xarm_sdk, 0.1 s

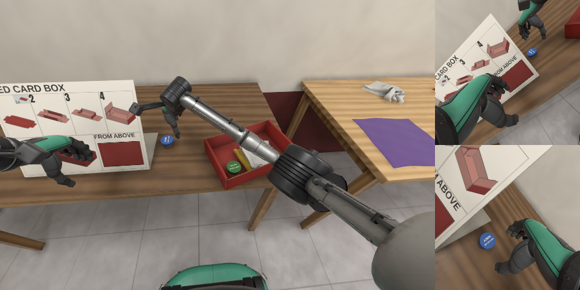R 591 113 896, 1 -1 -100, 92 39 1, 74, tips 15 2 124, 21 91 125, 4 91 125, -12 92 121, -28 92 108. L 391 322 950, -1 0 -100, -100 8 1, 60, tips 15 -9 124, 21 -84 125, 3 -84 126, -12 -85 122, -28 -87 109. Base. Head -5 42. Camera 131 -7 1307, 66 -6 -75, -9 -100 1
right.set_servo_cartesian([591.3, 112.8, 896.1, 179.6, 1.0, 112.7])
right.set_gripper_position(653)
right.move_thumb(15.0, 2.5, 123.9)
right.move_index(20.8, 91.0, 125.2)
right.move_middle(3.6, 91.3, 125.3)
right.move_ring(-12.2, 91.6, 121.2)
right.move_little(-27.8, 92.2, 108.2)
left.set_servo_cartesian([390.7, 322.1, 950.1, 179.7, -0.2, -94.7])
left.set_gripper_position(533)
left.move_thumb(14.5, -9.0, 124.4)
left.move_index(21.4, -83.9, 125.5)
left.move_middle(3.4, -84.4, 125.6)
left.move_ring(-12.4, -84.6, 121.6)
left.move_little(-27.9, -86.7, 109.3)
base.move(0.0, 0.0, 0.0)
head.move(-5.0, 42.1)

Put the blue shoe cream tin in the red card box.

right.set_servo_cartesian([593.9, 136.7, 880.9, 179.4, 0.7, 112.7])
right.set_gripper_position(655)
right.move_thumb(15.0, 2.2, 123.9)
right.move_index(20.8, 90.8, 125.2)
right.move_middle(3.7, 90.7, 125.3)
right.move_ring(-12.2, 91.8, 121.2)
right.move_little(-28.0, 92.8, 108.0)
left.set_servo_cartesian([391.0, 321.6, 950.0, 179.6, -0.2, -94.7])
left.set_gripper_position(534)
left.move_thumb(14.6, -8.2, 124.4)
left.move_index(21.3, -84.1, 125.5)
left.move_middle(3.4, -84.6, 125.6)
left.move_ring(-12.4, -84.0, 121.6)
base.move(0.1, -0.1, 0.0)
